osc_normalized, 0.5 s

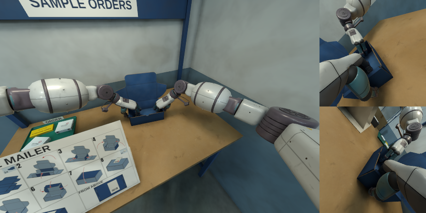R 817 22 25, 32 12 -94, -33 94 1, 3, tips 22 48 153, 28 72 154, 6 72 153. L 750 228 36, 15 5 -99, -31 95 0, 38, tips 22 -31 153, 30 -89 154, 6 -89 154. Base. Head 3 40. Camera 224 4 569, 77 4 -64, 5 -100 0

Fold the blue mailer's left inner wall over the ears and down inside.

[0.000, 0.000, 0.000, 0.000, 0.000, 0.000, 1.00, 0.000, 0.000, 0.000, 0.000, 0.000, 0.000, 0.000, 0.000, 0.000, -0.001, 0.009, -0.023, -0.007, 0.050, 0.000, 0.31, 0.000, 0.020, 0.006, 0.000, -0.006, 0.007, 0.000, -0.002, 0.007, 0.000, 0.000, 0.000, 0.000, 0.000]
